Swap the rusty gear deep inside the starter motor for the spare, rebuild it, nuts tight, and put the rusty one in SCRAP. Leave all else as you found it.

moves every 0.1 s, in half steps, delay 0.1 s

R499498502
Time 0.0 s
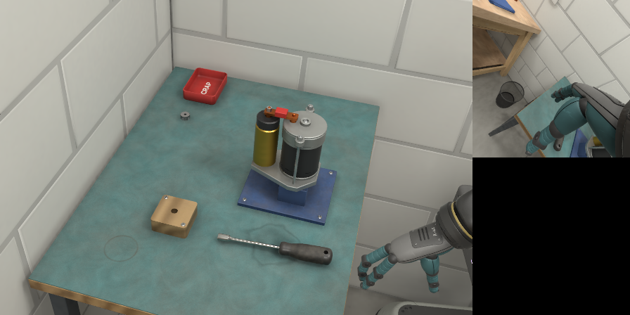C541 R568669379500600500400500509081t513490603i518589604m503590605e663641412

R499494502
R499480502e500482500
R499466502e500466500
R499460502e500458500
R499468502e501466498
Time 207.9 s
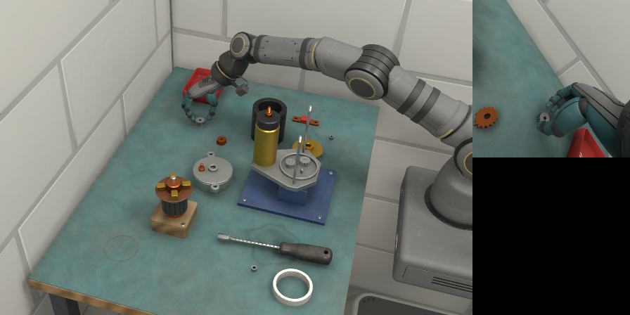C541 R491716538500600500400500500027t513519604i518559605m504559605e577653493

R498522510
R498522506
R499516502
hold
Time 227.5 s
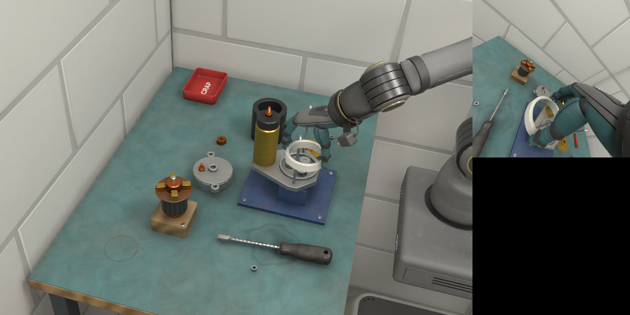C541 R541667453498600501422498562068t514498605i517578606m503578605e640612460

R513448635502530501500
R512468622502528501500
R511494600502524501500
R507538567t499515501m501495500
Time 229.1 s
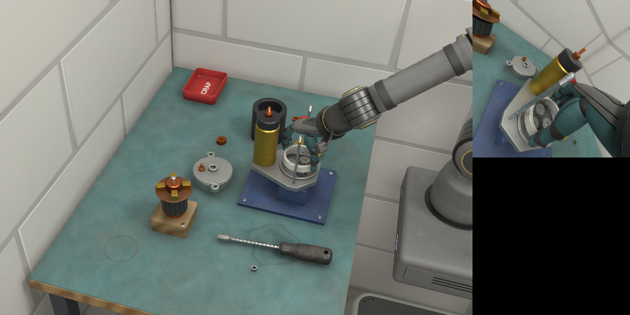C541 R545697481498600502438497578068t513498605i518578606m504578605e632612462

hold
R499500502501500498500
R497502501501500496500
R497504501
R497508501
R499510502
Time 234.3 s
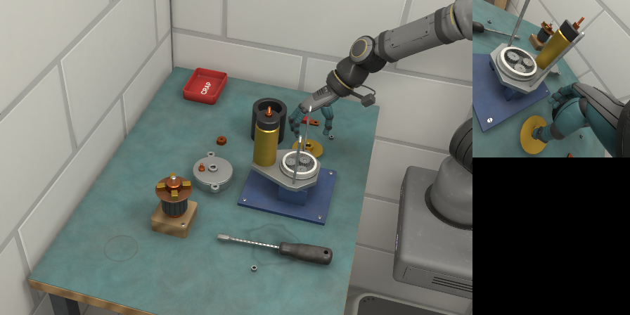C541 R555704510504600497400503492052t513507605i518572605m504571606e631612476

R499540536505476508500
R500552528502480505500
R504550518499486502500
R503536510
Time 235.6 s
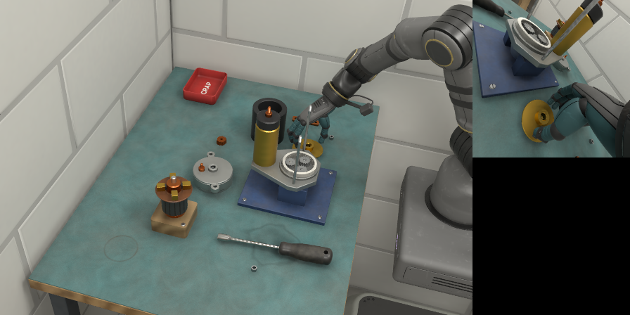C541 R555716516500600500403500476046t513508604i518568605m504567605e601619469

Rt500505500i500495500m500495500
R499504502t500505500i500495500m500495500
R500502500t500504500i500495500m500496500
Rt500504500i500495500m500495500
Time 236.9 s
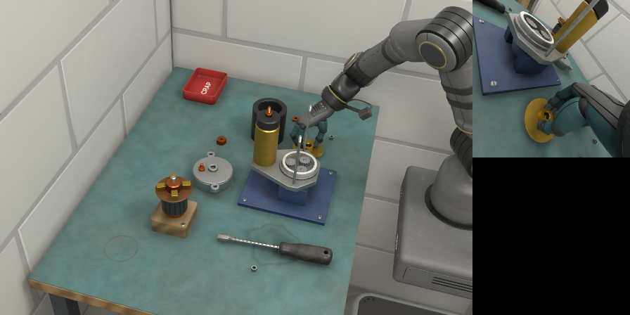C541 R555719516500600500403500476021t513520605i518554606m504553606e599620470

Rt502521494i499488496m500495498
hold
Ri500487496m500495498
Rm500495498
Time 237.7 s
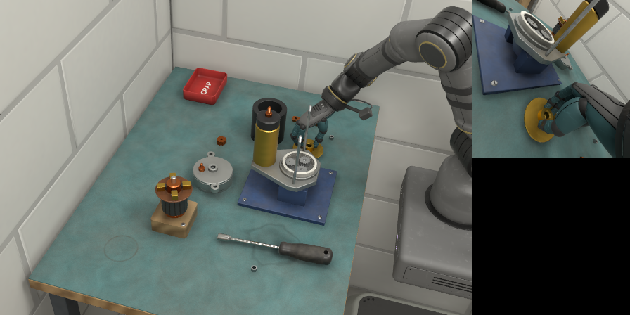C541 R555719516500600500403500476018t512522604i519552605m503552605e599620470

R497418492500508500500
R496400488500512500500t502516496i498489496m500496499
R498402482499516497500t503519494i498487495m501495498
R496414483498516499500
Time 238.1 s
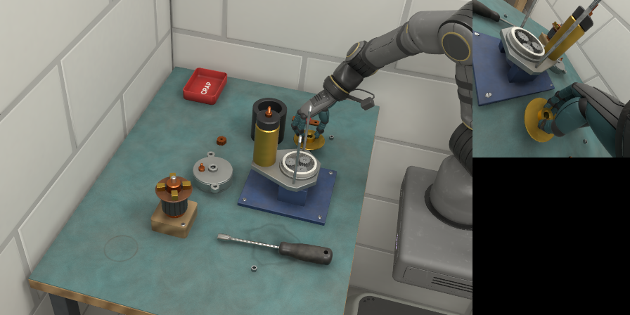C541 R555709515500600500402500479018t512522604i519553605m503552605e610615468

R494426487499516502500e661498578
R492430493501516503500e616508550
R491424490501516503500
R492404486502518501500
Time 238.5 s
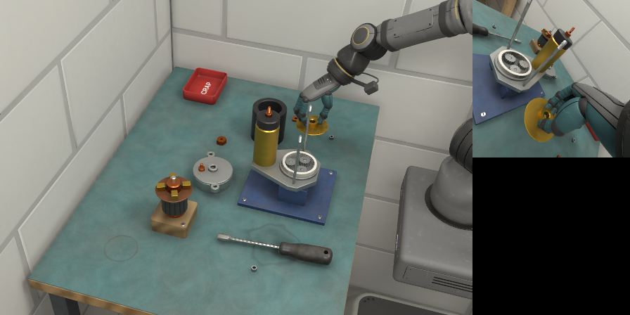C541 R554696512501600499401501488017t513522604i518553605m504552605e635612478

R493384480500524500500
R492366476500528500500
R492364471500532500500
R489382466500536500500
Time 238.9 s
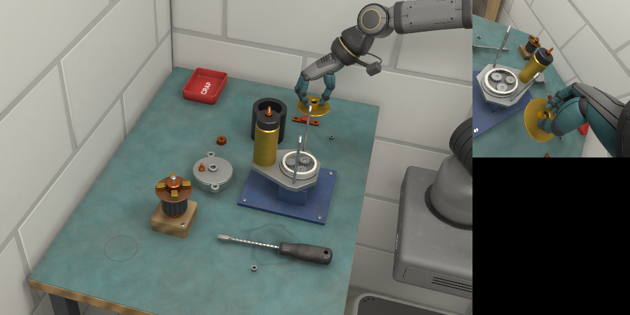C541 R553680509500600500400500499017t513522604i518553605m504552605e645613476

R487410461500542500500
R485442456500546500500
R483466453500548500500
R483482453500550500500
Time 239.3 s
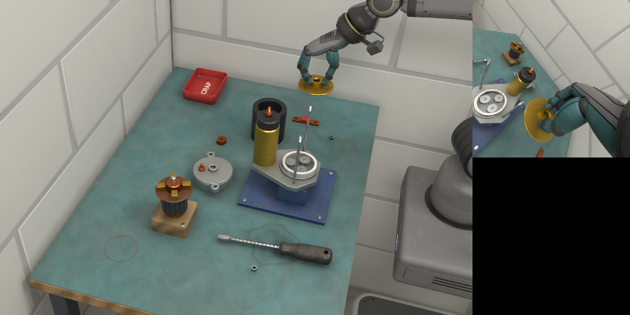C541 R552664504500600501402500520017t513522604i518553605m504552605e649614471

R484490451500550500500
R484494451499552502500
R484496451499552502500
R482498452499552502500
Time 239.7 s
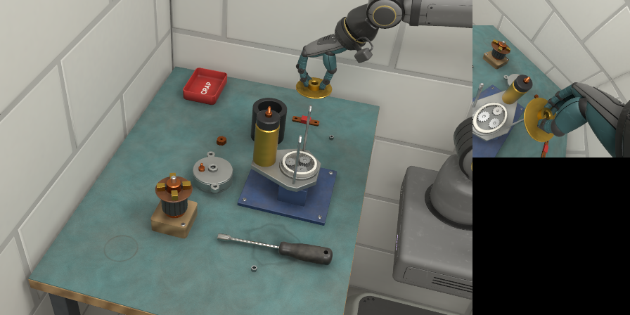C541 R549662496500600501411500545017t513522604i518553605m504552605e649614465

R482496452497552501500
R482498452498552499500
R483502453500550500500
R486524458500544500500
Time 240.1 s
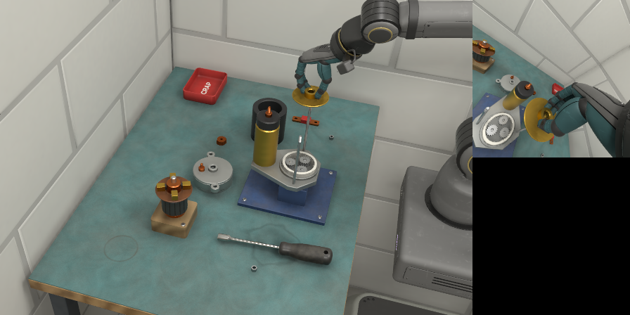C541 R547661488500600500426500568017t514522604i518553605m504552605e645613462

R490548464500538500500
R493584478
R496614488500514500500
R500632496
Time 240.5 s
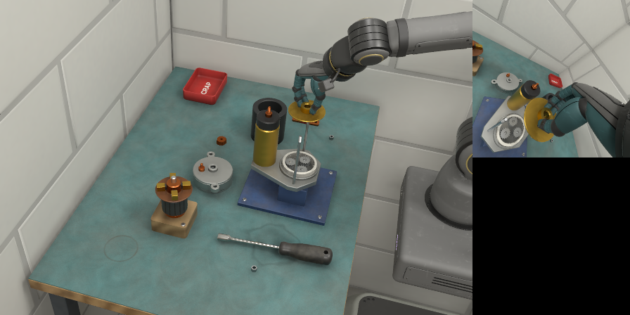C541 R545667482500600500443500582017t514522604i518553605m504552605e640612461

R500634500
R500616500t501518494m500496498
R500590500
R502556501
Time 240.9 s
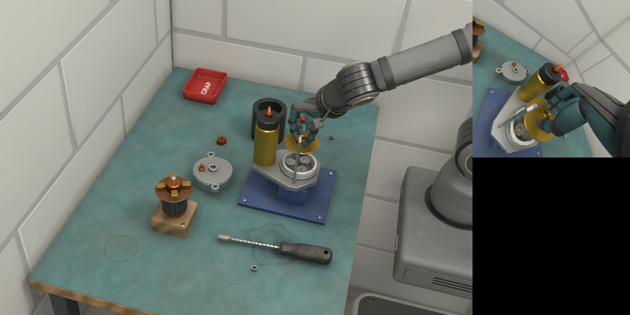C541 R545687482500600501445500583017t514522604i518553605m504552605e634611463

hold
hold
hold
hold
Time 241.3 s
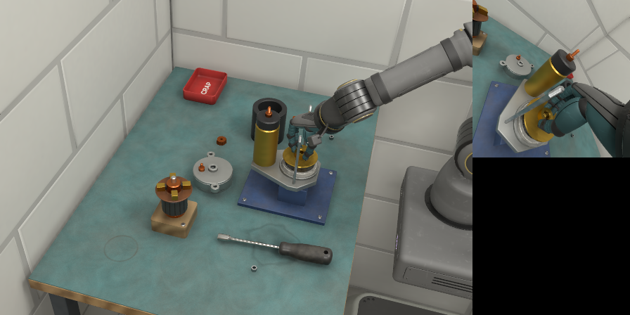C541 R545695482500600500445500583017t513522604i518553605m504552605e631611463

hold
R499500502499500504500
R499502502498500506500
R499506502
R500510500
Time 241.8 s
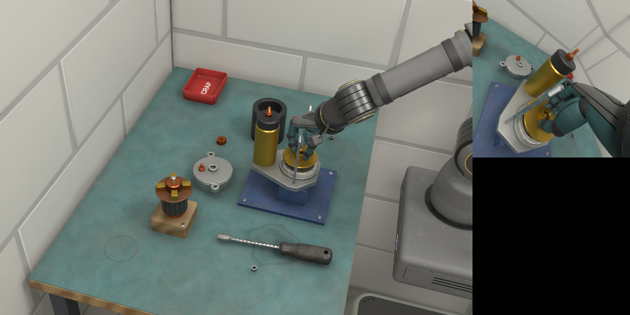C541 R545695482498600500445499583017t513522604i518553605m504552605e632611463

R500512500
R499514502
R499514502
R499514502
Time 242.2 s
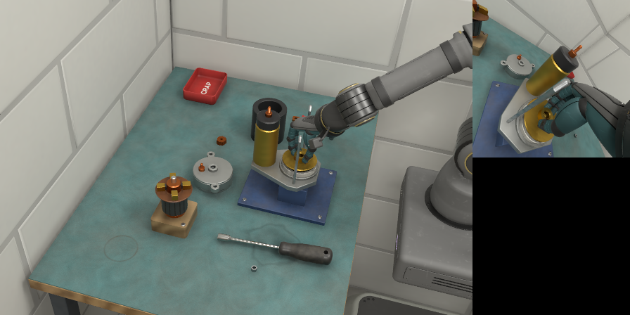C541 R545697482498600500445499583017t513522604i518553605m504552605e631611463

hold
hold
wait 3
Rt501514496i499490496m500497499
Rt500505499i500497499m500499500
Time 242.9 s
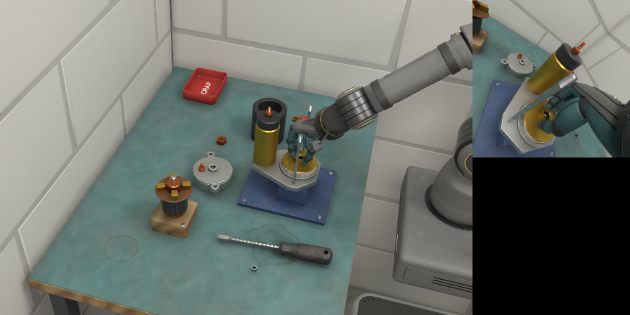C541 R545698482498600499445499583019t513522604i518554605m504552605e630611464

Rt500499500i500501500m500501500
Rt500499500i500501500m500501500
Rt500498500i500502500m500502500
Rt500498500i500502500m500503500
Rt500495500i500507500m500507500
Rt500488500i500514500m500512500
Rt500481500i499522499m500516501
Rt500475498i499526497m500519500
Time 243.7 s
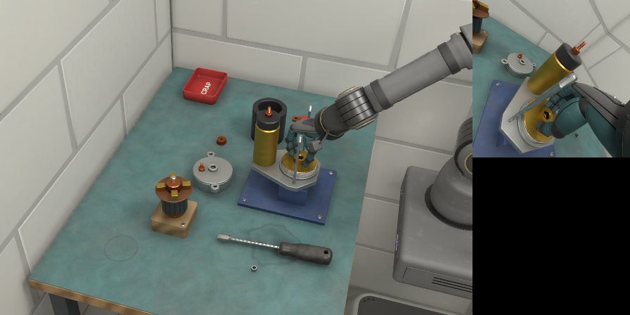C541 R545698482498600499445499583031t513516604i518561605m504560605e630611464

Rt500480499i499524497m500520500
R499502502t500485498i500514499m500525499
Rt500487495i500511497m500524495
Ri500507496m500515495
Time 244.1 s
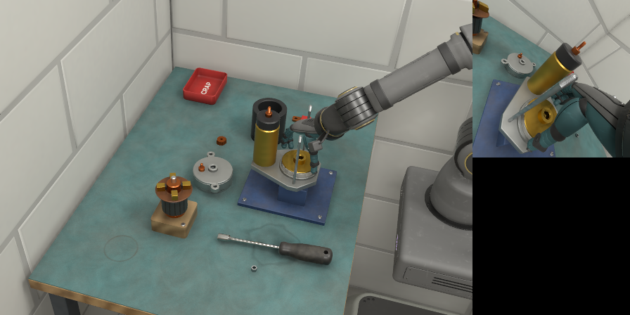C541 R545698482498600499445499583081t513491603i517590603m503584605e630611464

Ri500505497m500506497
hold
Rt500499500
hold
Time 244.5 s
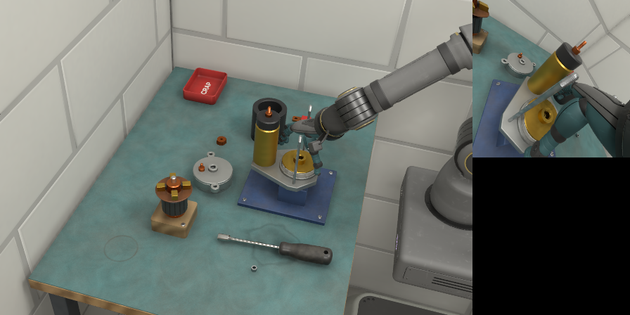C541 R545698482498600499445499583081t513482599i517596600m503598601e630611464

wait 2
R499494502
R499472502
R498444506502498501500
R496412518501488503500
R490388533501476503500
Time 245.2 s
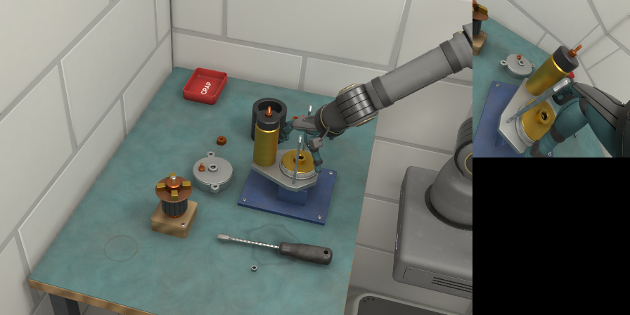C541 R545695482498600500444499583081t513482599i517596600m503598601e632611463

R488376549500466504500
R484374558502458505500
R484394565504454506500
R483420568504450506500
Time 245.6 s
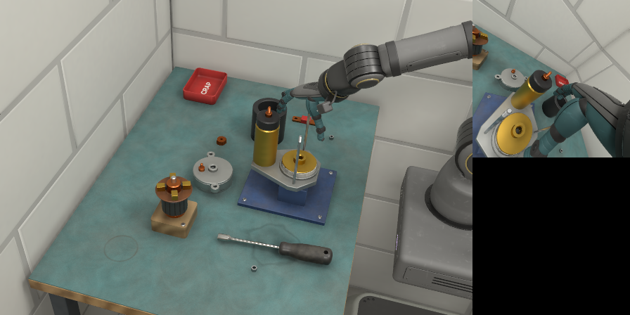C541 R543678488496600500433498574081t513482599i517596600m503598601e640612462

R482452570504450506500
R481478572504448506500
R481504572504448506500
R481526572504448506500
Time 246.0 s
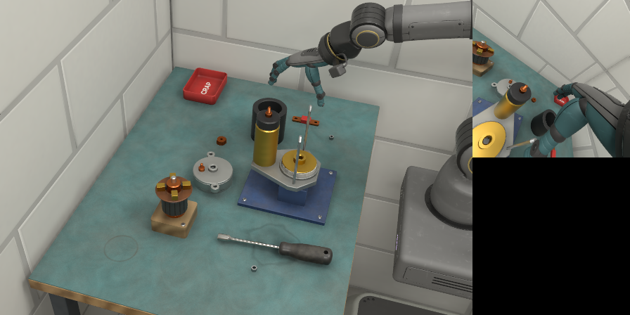C541 R540668498493600500416494554081t513482599i517596600m503598601e642612465

R481544572504450506500
R481558572504450506500
R483566573504450506500
R483570575506450507500
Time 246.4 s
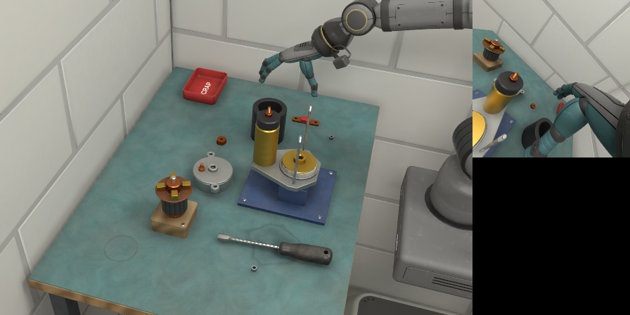C541 R538673508491600498405492529081t513482599i517596600m503598601e636612471

R481568574505450508500
R479566573507450509500
R479566573507450511500
R480570569505452510500
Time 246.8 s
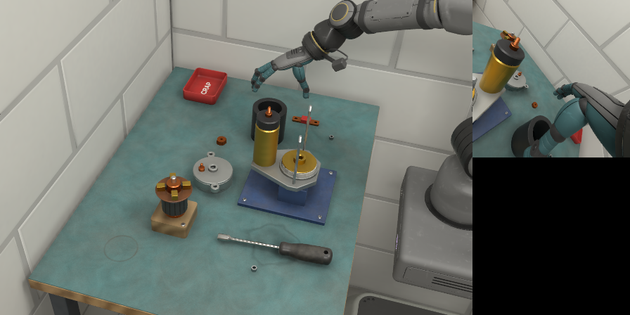C541 R535684519489599497401489502081t513482599i517596600m503598601e619613473

R483568556503462508500
R490562539502474507500
R495544519
hold
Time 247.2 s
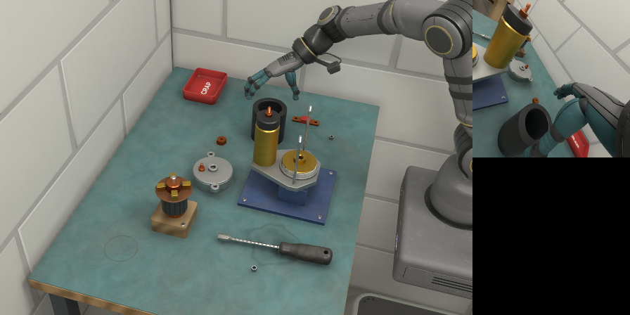C541 R532694528486599497403485480081t513482599i517596600m503598601e602619479

hold
R499502502500498500500
hold
hold
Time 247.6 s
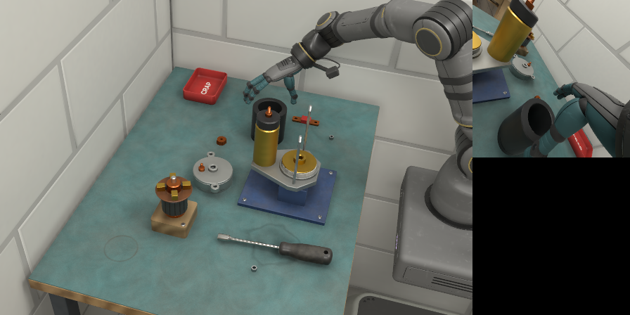C541 R532698529484599496404484477081t513482599i517596600m503598601e600621480

hold
R500512500e491506496
R500524500
R498534499
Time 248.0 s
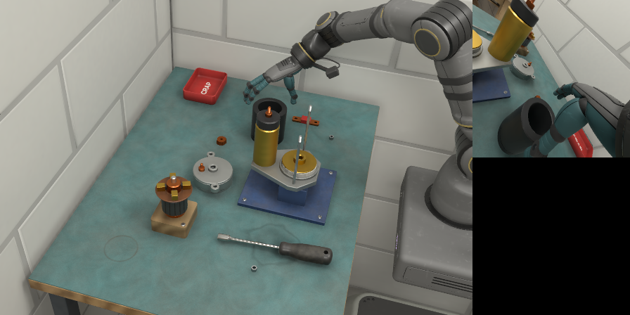C541 R532698530485599496404484477081t513482599i517596600m503598601e600621480

R498538499
R500538500
R500536500
R500524500
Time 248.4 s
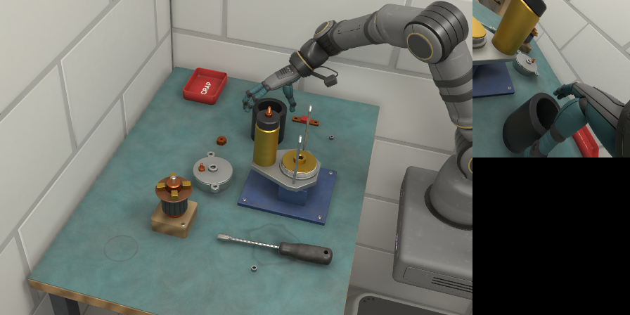C541 R532704529485599496404484477081t513482599i517596600m503598601e597623481

hold
hold
R500502500
hold
hold
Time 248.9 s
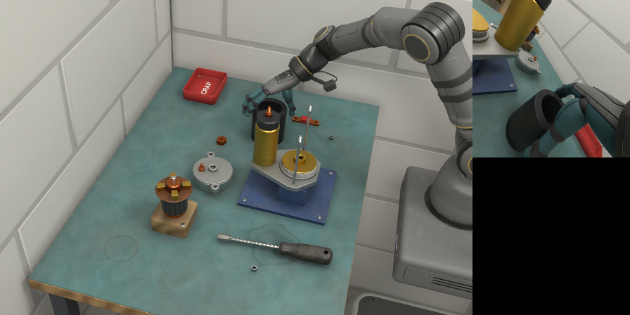C541 R532707529485599496404484477081t513482599i517596600m503598601e596624482

Rt497497499i500493504m500492504
Rt497502502i500479505m500479504
Rt498512505i501472505m500475503
Rt502523505i501484504m499478503
Rt504533505i500500502m499483504
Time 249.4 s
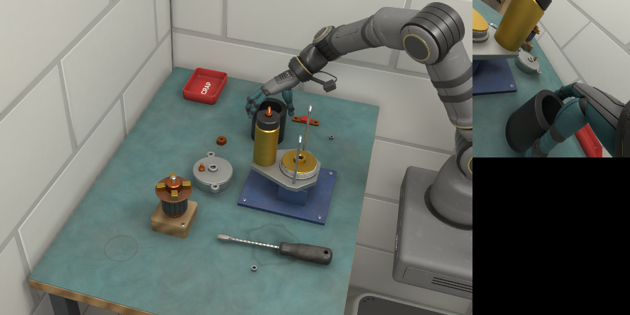C541 R532706529485599496404484477081t510484601i518583604m503581605e596624482

Rt505547504i499492501m498486505
Rt503543502i499480500m498483503
Rt500540501i499475500m499478500
Rt499536501m501474499
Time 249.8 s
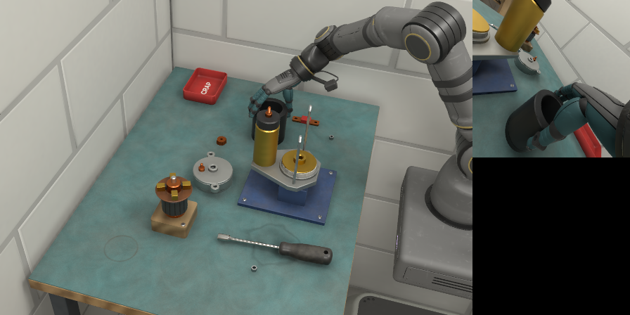C541 R532706530484599496404484477077t514495604i518586604m501582610e596624482

R497504501t498536501i500479502
hold
Rt497537501
hold
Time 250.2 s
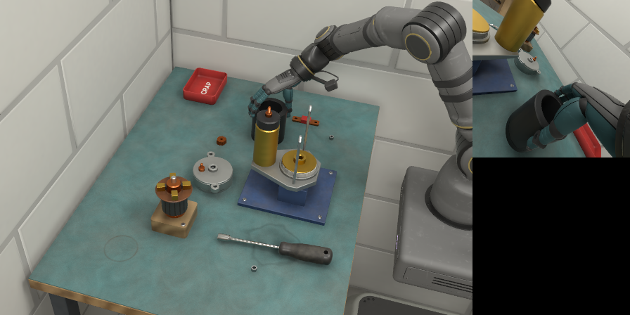C541 R532706530484599496404483477077t514494604i518584604m500582610e596624482

hold
R496502499
hold
R496498499
R496496499
R496492499
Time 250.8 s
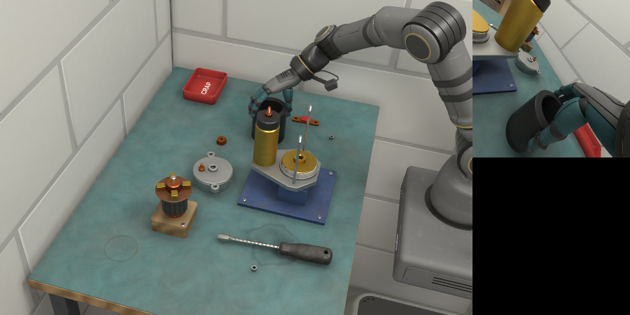C541 R532706530484599496404483477077t512493604i518584604m500582610e596624482

R496490499501500498500
R498486499
R497484501
R499484502
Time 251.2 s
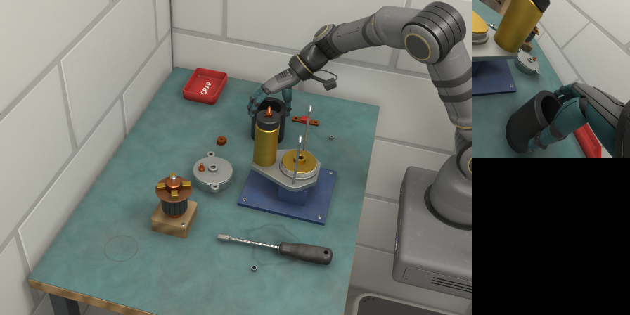C541 R532706529485599496404484477077t512494604i518584604m500582610e596624481

hold
hold
hold
hold
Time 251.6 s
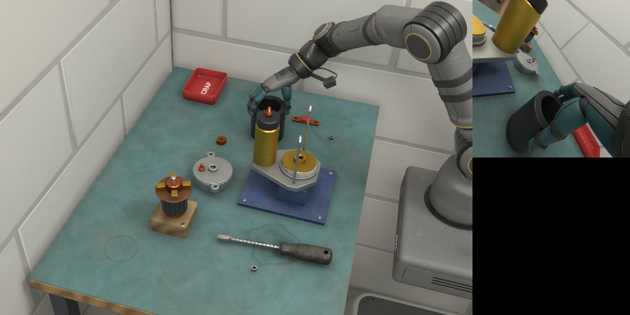C541 R532704530485599496404485477077t512494604i518584604m500582610e597623481

R503474497500502500500
R505446493500504500500
R506422483500512500500
R509406471499520502500
R511398459499530502500
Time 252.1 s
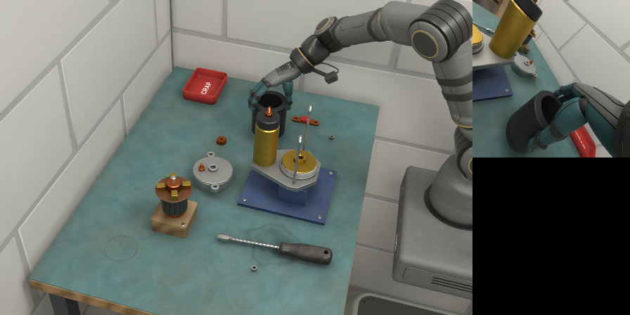C541 R532699529485599496403485479077t512494604i518584604m500582610e600621479

R515390450499536502500
R517386444500538500500
R517386442500540500500
R517384444499542502500
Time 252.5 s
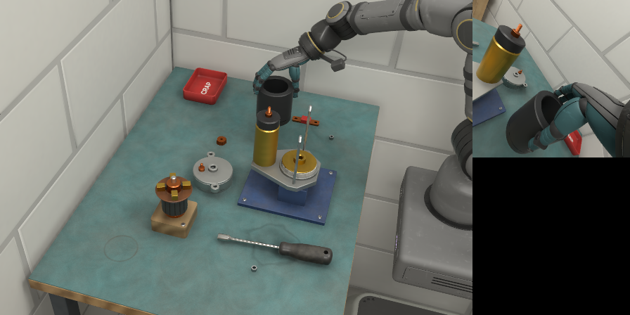C541 R534684522485599499401485496077t512494604i518584604m500582610e617613473

R514382445499542504500
R512380445500542504500
R514382445500542504500
R513392447501540503500
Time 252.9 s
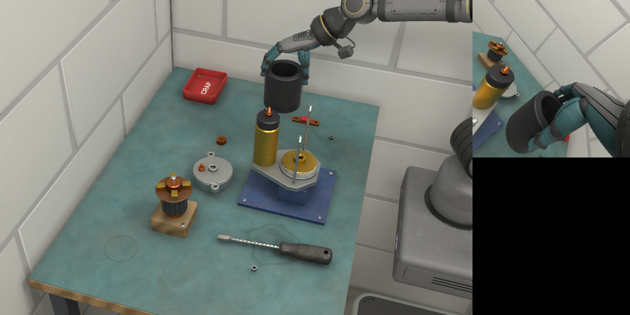C541 R536667513485599502403485517077t512494604i519584604m500582610e637612472

R515406450501540503500
R515430448499540502500
R515452444499542502500
R517470438499546502500
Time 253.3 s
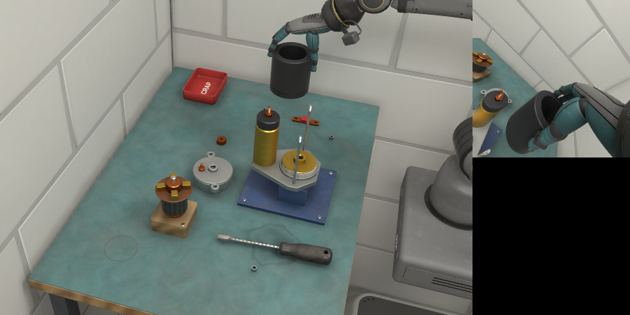C541 R539653505484599506409483537077t512494604i519584604m500582610e644613467

R517480432500550500500
R520484431499552502500
R518486430499552502500
R519488432499550502500
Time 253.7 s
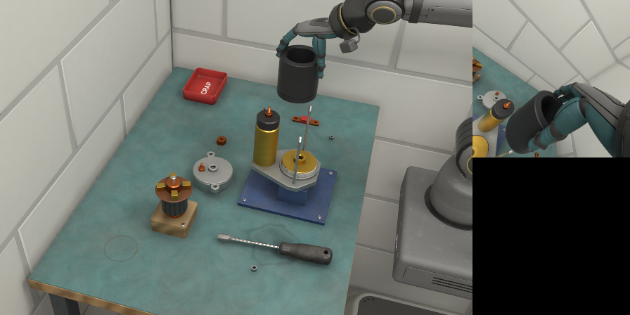C541 R541649494486599510421483559077t512494604i519584604m500582610e647614461

R517492438499548502500
R513506447499540502500
R511522459499530502500
R507548475500518500500
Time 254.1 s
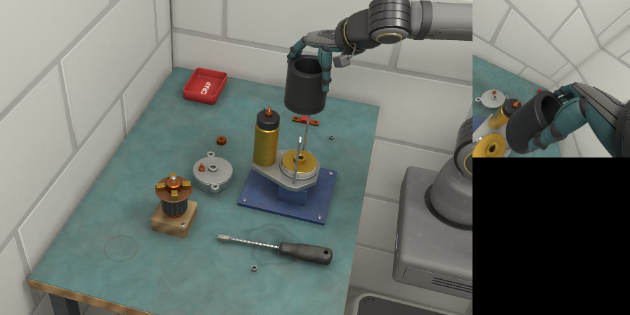C541 R544649484488598513439482577077t512494604i519584604m500582610e646614458

R504570489500510500500
R501592496
R502604501
R502604501
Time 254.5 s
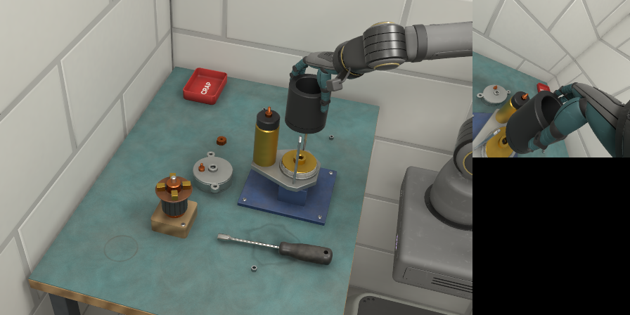C541 R545659481488598514446482582077t512494604i519584604m500582610e645614457

R502594501
R502574501
R502554501
R502530501
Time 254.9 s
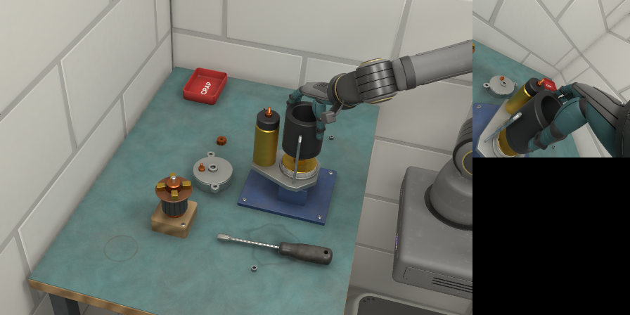C541 R545675481488598514446482582077t511493604i519584604m500582610e643613457

hold
hold
hold
hold
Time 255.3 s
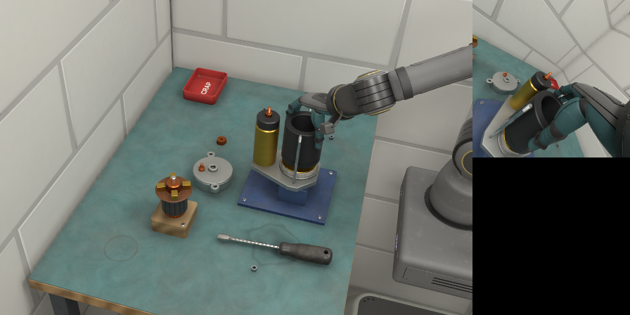C541 R545680481488598514446482582077t511493604i519584604m500582610e641613457

R499496502
R499500502
R499506502
R499508502
R499510502
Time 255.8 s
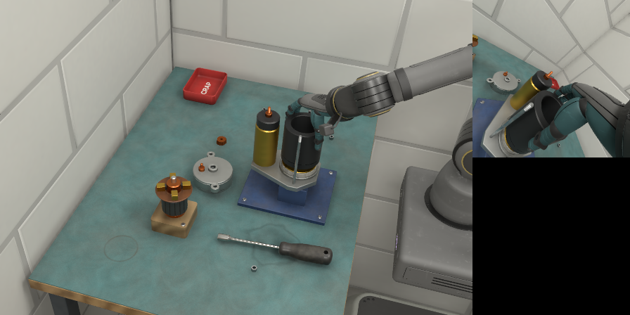C541 R545681481488598514446482582077t511493604i519584604m500582610e641613457

R502510501
R502510501
R502510501
R499508502
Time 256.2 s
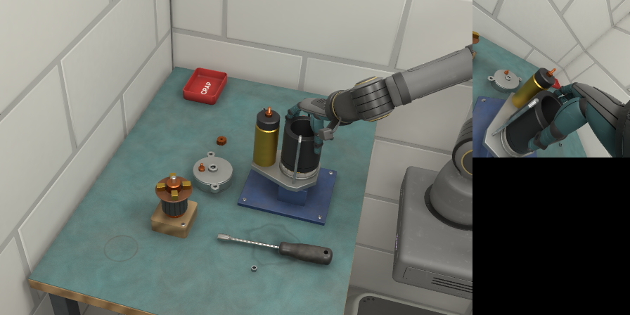C541 R545683481488598514446482582077t511493604i519584604m500582610e640613457

R499508502
R499508502
R502510501
R502508501
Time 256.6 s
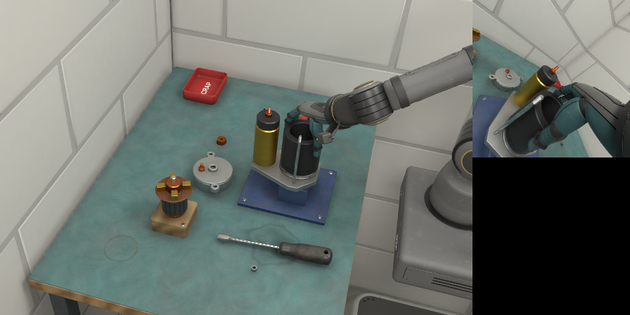C541 R545685481488598514446482582077t511494604i519584604m500582610e639613457

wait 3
R499496502
hold
hold
R499502502t499519503i500490502m501487501
Rt500501500i500500501m500499500
Rt500499500i500501500m500501500
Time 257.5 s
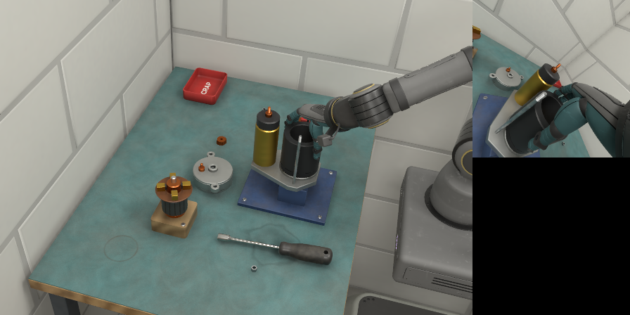C541 R545686481488598514446482582078t511493604i519585604m500582610e638612458

Rt500499499i500501500m500501499
Rt500499499m500502499
Rt500499499i500501500m500502499
Rt500492496i500507498m501510495
Rt501492496i499511495m502509494
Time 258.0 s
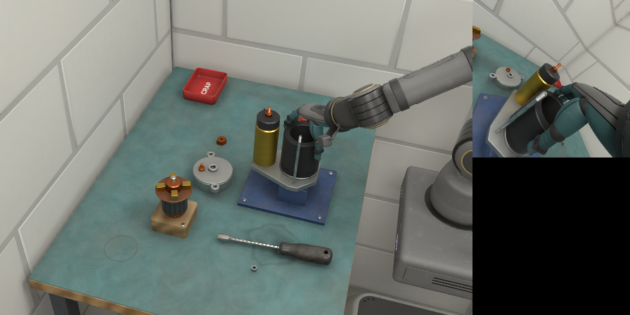C541 R545687481488598514446482582081t511490602i519589603m500586609e638612458

Rt501494498i499509496m503508495
Rt501499500i499503499m503504497
Ri500499501m502502498
Ri500497501
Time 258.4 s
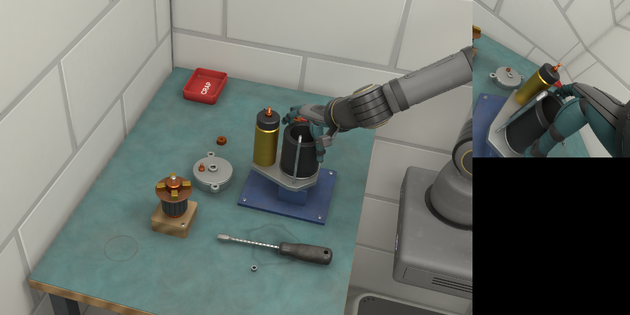C541 R545687481488598514446482582081t512483600i518598600m503595603e638612458

hold
hold
R499488502
R499470502
R499452502
